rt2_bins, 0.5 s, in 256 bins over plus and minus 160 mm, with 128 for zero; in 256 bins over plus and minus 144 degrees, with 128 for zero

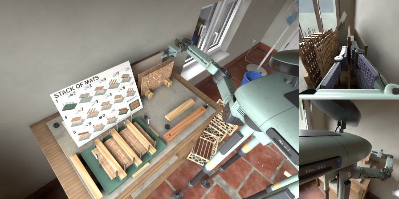R 808 135 167, -30 95 -1, 95 30 0, 5. Base. Camera -55 702 891, 56 -34 -76, -41 -91 11

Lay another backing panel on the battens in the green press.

0 128 128 216 128 128 128 255 128 128 128
